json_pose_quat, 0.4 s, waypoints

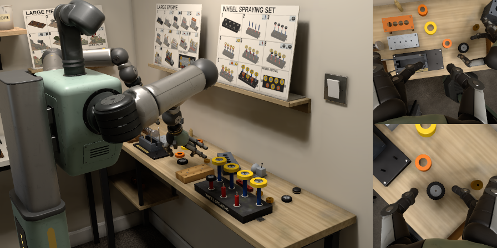R 537 200 43, 36 34 -87, 70 -71 2, 71, tips 0 -45 145, 23 103 129, 0 44 146, -23 102 130. L 501 347 172, 40 -10 -91, -26 -97 -1, 49, tips 0 34 145, 23 -102 129, 0 -32 147, -23 -98 133. Base. Camera -371 -1229 718, 52 80 -31, 83 -56 -5
{"right": {"position": [0.537, 0.200, 0.043], "rotation": [0.089, -0.893, -0.371, -0.240], "gripper": 0.071, "thumb": [0.000, -0.045, 0.145], "index": [0.023, 0.103, 0.129], "middle": [0.000, 0.044, 0.146], "ring": [-0.023, 0.102, 0.130]}, "left": {"position": [0.501, 0.347, 0.172], "rotation": [0.024, 0.969, -0.128, 0.212], "gripper": 0.049, "thumb": [0.000, 0.034, 0.145], "index": [0.023, -0.102, 0.129], "middle": [0.000, -0.032, 0.147], "ring": [-0.023, -0.098, 0.133]}, "base": [0.000, 0.000, 0.000]}

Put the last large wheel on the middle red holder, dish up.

{"right": {"position": [0.537, 0.198, 0.043], "index": [0.023, 0.102, 0.129], "ring": [-0.023, 0.102, 0.129]}, "left": {"position": [0.501, 0.344, 0.173], "gripper": 0.050, "index": [0.023, -0.102, 0.130], "ring": [-0.023, -0.103, 0.129]}}
